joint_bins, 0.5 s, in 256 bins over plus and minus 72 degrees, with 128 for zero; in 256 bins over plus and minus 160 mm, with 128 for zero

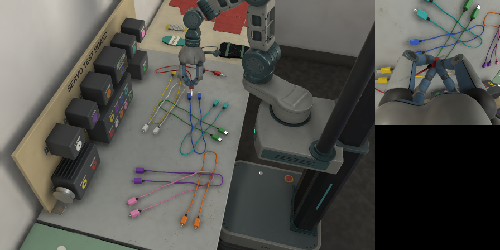R joints 28 -10 3 132 -27 50 -52, 462 -51 940, -4 32 -95, 61 76 23, 12, tips 0 -23 156, 8 0 152, 0 8 152, -14 0 153. Torso joints 590. Base. Camera 223 992 1932, 15 -63 -76, -97 -24 1

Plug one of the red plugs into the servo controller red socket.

97 135 118 137 140 106 199 0 128 128 128 128 128 128 128 128 128 128 128 128 128 128 128 128
